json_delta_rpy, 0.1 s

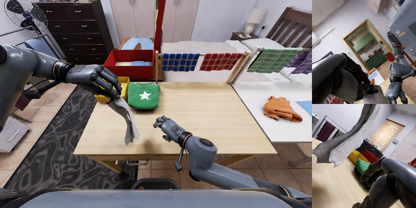R 364 -24 860, 36 32 -88, 67 56 48, 50, tips 17 14 124, 27 80 125, 6 80 125, -16 80 121. L 373 137 1101, -8 -64 -77, 9 76 -64, 0, tips 17 -47 120, 24 -58 125, 6 -57 125, -13 -50 121. Base. Head 0 50. Camera 127 0 1350, 64 0 -77, 0 -100 0

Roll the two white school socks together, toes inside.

{"left": {"position": {"x": -4.8, "y": -8.6, "z": -1.9}, "rotation": {"roll": -0.4, "pitch": 0.0, "yaw": -0.4}}}
